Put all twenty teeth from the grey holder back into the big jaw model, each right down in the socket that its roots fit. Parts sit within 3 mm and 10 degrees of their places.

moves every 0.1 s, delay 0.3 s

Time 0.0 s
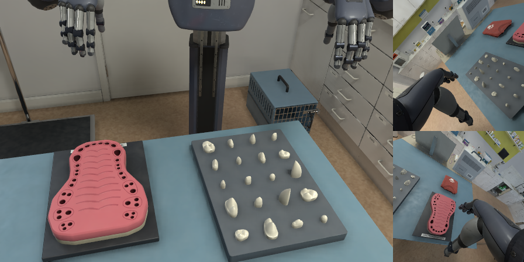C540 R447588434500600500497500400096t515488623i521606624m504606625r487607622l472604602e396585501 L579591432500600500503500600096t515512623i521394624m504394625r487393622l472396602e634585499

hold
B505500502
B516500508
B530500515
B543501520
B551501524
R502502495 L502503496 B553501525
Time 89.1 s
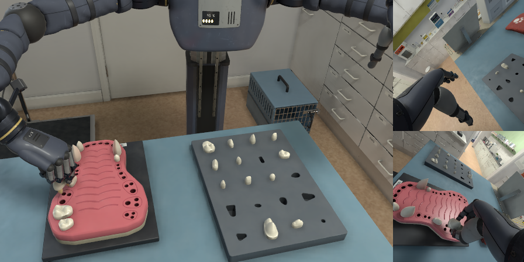C540 R431643381500600500599500489011t515528625i515565626m507543567r490541560l479540554e399590458 L596591404500600500491500600096t515512623i521394624m504394625r487393622l472396602e643585477

R500514498
R500516499
R500516500
R500513500
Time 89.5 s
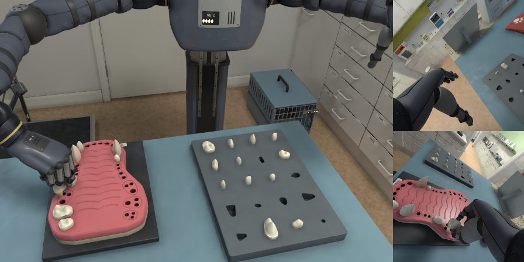C540 R431646380500600500599500489011t515528625i515565626m507543567r490541560l479540554e400592457 L597591404500600500491500600096t515512623i521394624m504394625r487393622l472396602e643585477

R500511500
R500508500
R500506500
R500503500
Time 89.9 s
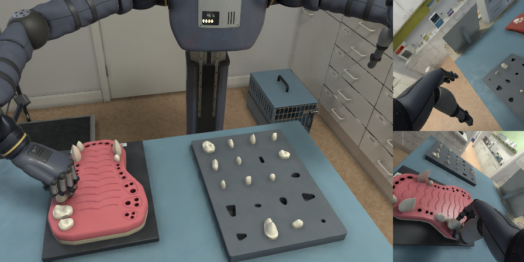C540 R431653380500600500599500489011t515528625i515565626m507543567r490541560l479540554e401594456 L596591404500600500491500600096t515512623i521394624m504394625r487393622l472396602e643585477

R500501500
R500501500
hold
hold
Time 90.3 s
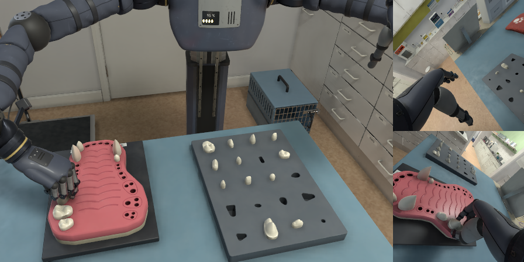C540 R431654380500600500599500489011t515528625i515565626m507543567r490541560l479540554e401595456 L597591404500600500491500600096t515512623i521394624m504394625r487393622l472396602e643585477

Rt500502499i500497499
R500500500t500501500i500500501
R500499500t500499500i500502500
R500497500t500497500i500503500
R500494500t500496500i500504499
R500491500t500493500i500507500m500500502r500500501l500500501
R500488501i500506500r500500502l500499502
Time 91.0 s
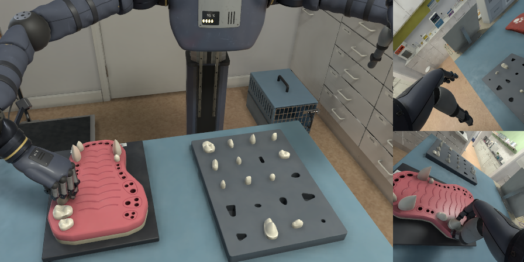C540 R431654380500600500599500489013t515527625i515566626m507543567r490541560l479540554e401595456 L597591404500600500491500600096t515512623i521394624m504394625r487393622l472396602e643585477

R500486501t500497500i500503500m499500505l500499504
R500484500m499500505r500500502e498490501
R502483500r500500502
R515487503r500500502l500500501
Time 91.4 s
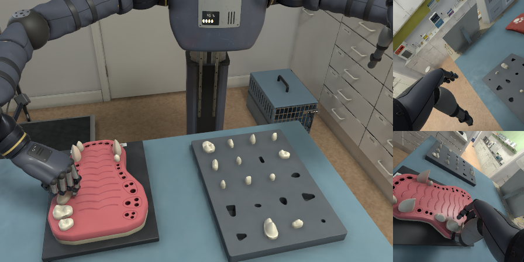C540 R431650380500600500599500489022t515521625i515573626m507543569r490541561l479540555e400594457 L597591404500600500491500600096t515512623i521394624m504394625r487393622l472396602e643585477

R531492506500501500500
R546496508500502500500r500499501
R557498510500503500500r500499501l501500501
R564500512500503499500r500499501e504498495
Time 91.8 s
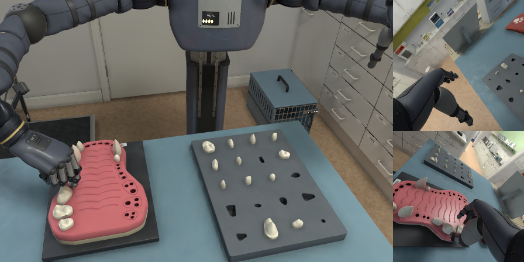C540 R436644381500600500599500489024t515520625i515574626m506543573r490541564l478539559e399590458 L596591404500600500491500600096t515512623i521394624m504394625r487393622l472396602e643586477

R565500513500503499500e508497490
R564500512e513498485
R564500512500502500500e516499483
R564499512500503500500e519498481
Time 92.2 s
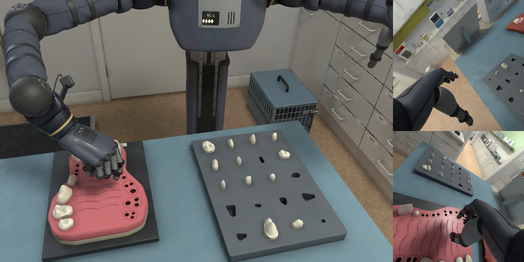C540 R461643386500600500599500484024t515520625i515574626m506543574r490540566l479539560e401590455 L596591404500600500491500600096t515512623i521394624m504394625r487393622l472396602e643585477

R564500512500503499500e523498479
R564500512500503499500e528499477
R564499512500503500500e531497477
R564500513500503500500e536495476
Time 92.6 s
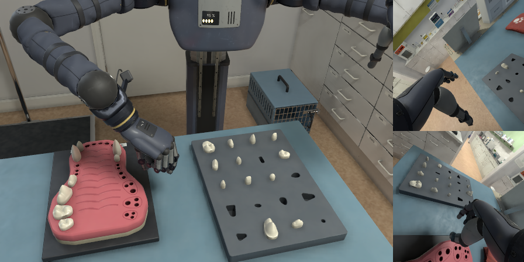C540 R490643392499600500598501481024t515520625i515574626m506543574r490540566l479539560e410589447 L597591404500600500491500600096t515512623i521394624m504394625r487393622l472396602e643585477

R564501512499503499500e540496477
R564502512499502500500e544499479
R562504512500502500500e548499481
R556508511500503499500e546500485
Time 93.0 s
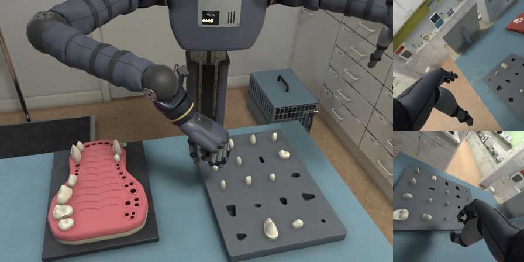C540 R515643397500600501597501477024t515520625i515574626m506543574r490540566l479539560e422587439 L596591404500600500491500600096t515512623i521394624m504394625r487393622l472396602e643586477

R548510509
R533514506499501500500
R518518503499501500500
R507516501
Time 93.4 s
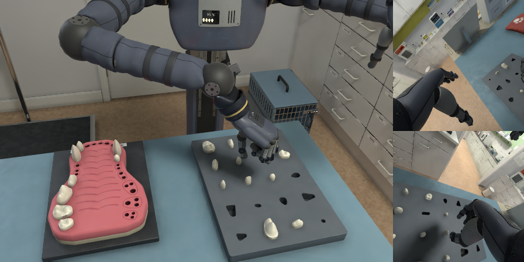C540 R542645403500600501596500473024t515520625i515574626m506543574r490540566l479539560e443587431 L597591404500600500491500600096t515512623i521394624m504394625r487393622l472396602e643585477

R501511501
R499506500
R499502500
hold
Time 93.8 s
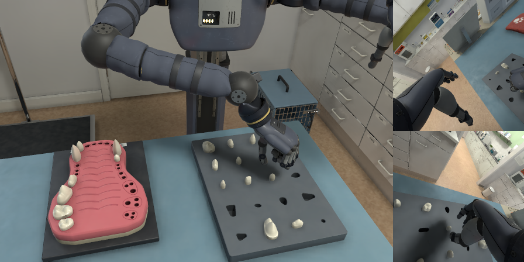C540 R552652405500600500596500472024t515520625i515574626m506543574r490540566l479539560e452591429 L597591404500600500491500600096t515512623i521394624m504394625r487393622l472396602e643585477

hold
R499504500501501500500t500505500i500495500
R499509499t500506500i500494500
R499513499t500506500i500493500
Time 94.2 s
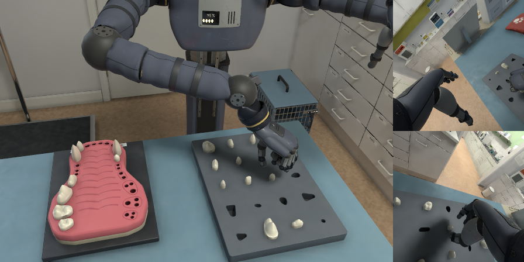C540 R552653405500600500596500472024t515520625i515574626m506543574r490540566l479539560e452592429 L597591404500600500491500600096t515512623i521394624m504394625r487393622l472396602e643585477

R500515499t500502499i500497499
R500514500t500506498i500493498m500500499r500500499l500500499
R500511500t500502500i500498500m500500501r500500501l500501500
R500507501t500502500i500497500m500501500r499500500l500500499
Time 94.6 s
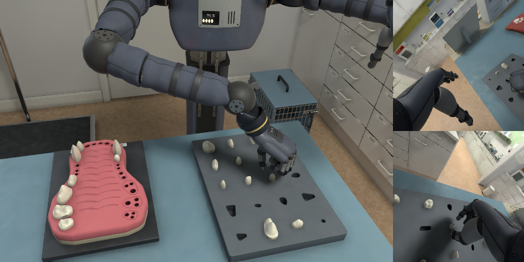C540 R552659405500600501596500471014t515526624i515567626m506543574r490540566l479539560e453595430 L597591404500600500491500600096t515512623i521394624m504394625r487393622l472396602e643585477

R500504501t500504499i501495499m500500498r500500497l500500498
Rt500499500i500501500m500500501r500500501l500499500
Rr500500501l500500501
Ri499504501
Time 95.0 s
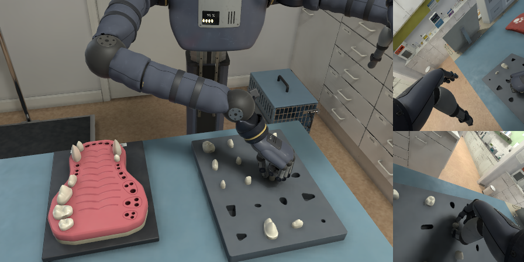C540 R552662405500600501596500471010t515529624i515564625m506543573r490540566l479539559e453597430 L597591404500600500491500600096t515512623i521394624m504394625r487393622l472396602e643585477

Ri499504501
Rt500502501i499500501
Rt500504501i500498501
R500501499i500497500
Rt500506500i501495500
Rt500506500i501495500
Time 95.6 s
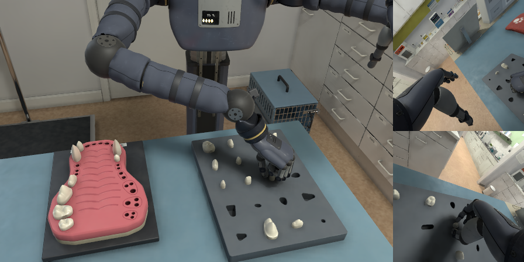C540 R552662405500600500596500471009t515529624i515563625m506543574r490540566l478539560e453597430 L596591404500600500491500600096t515512623i521394624m504394625r487393622l472396602e643585477

Rt499507499i500496500
Rt500504499i500498499
Rt500508497i500493497m500500498r500500499l501500499
Rt501509497i501492497m500500497r500500497l501500497
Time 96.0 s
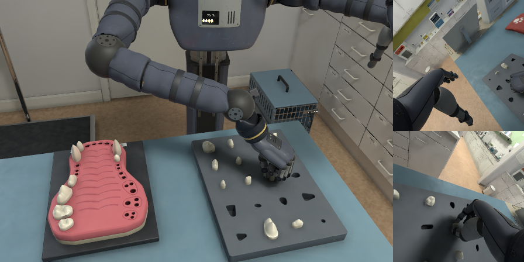C540 R552662405500600501596500471003t516533625i516559626m506543575r490540566l478539560e453597430 L596591404500600500491500600096t515512623i521394624m504394625r487393622l472396602e643585477

R500500500m500500497
R500498500m500500497r500500497l501500497e500494499
R500494500t501508498i501494498m500500497r500500497e499493499
R500488500t500506499i500496499m500500497l500501498
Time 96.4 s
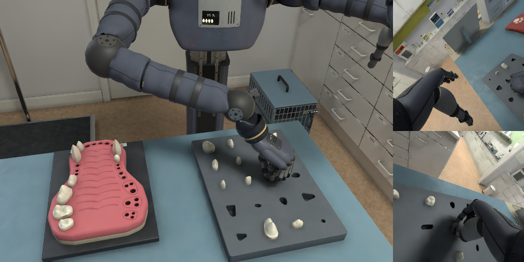C540 R552662405500600501596500471002t515534625i516558625m506543572r490540563l479539557e453597430 L597591404500600500491500600096t515512623i521394624m504394625r487393622l472396602e643585477

R499483500m500500497r500501498
R498480500i501495499
R493474500500498500500t501505498m500500499r500501500
R485468501500496500500
